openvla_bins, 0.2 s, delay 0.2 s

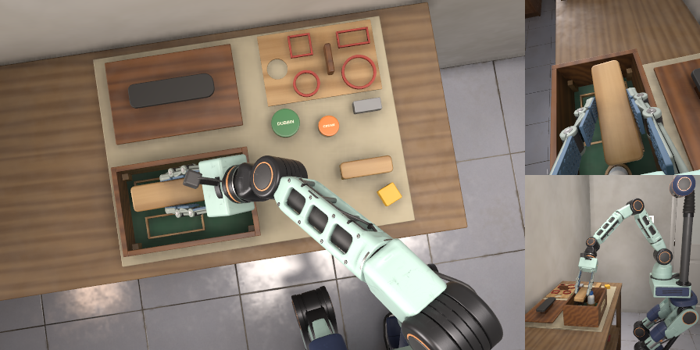R -161 32 1261, -67 9 74, -17 -99 -2, 47. Base. Camera 1406, 1 -8 -100

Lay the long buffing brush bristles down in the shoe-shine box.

128 130 142 128 128 128 69 128 128 128
